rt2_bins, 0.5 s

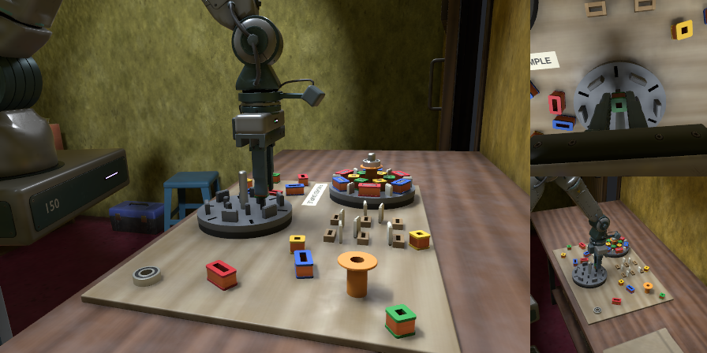R 513 -15 874, -1 0 -100, -22 -98 0, 20. Camera 579 -613 1042, -10 96 -25, 99 9 -5

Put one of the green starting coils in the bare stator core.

0 128 129 119 128 128 128 255
